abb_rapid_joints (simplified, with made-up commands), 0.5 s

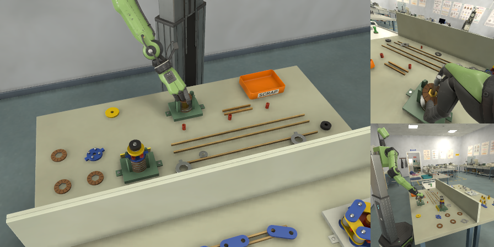R joints -44 40 85 -1 75, 209 -405 868, 17 30 -94, 86 -50 0, 31, tips 16 16 108, 16 78 108, 7 45 64, -10 42 56. Torso joints 937. Base. Camera 801 -1190 1749, -42 55 -72, 80 59 -1
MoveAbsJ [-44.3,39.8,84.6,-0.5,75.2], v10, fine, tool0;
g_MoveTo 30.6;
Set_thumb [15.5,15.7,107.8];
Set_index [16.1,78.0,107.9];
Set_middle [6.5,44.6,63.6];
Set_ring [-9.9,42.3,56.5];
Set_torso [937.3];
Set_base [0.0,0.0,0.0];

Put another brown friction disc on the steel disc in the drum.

MoveAbsJ [-45.9,41.6,86.5,-1.0,76.9], v20, fine, tool0;
g_MoveTo 35.9;
Set_thumb [14.6,12.6,112.1];
Set_index [15.0,82.1,114.2];
Set_middle [6.5,43.6,68.6];
Set_ring [-9.9,41.3,60.5];
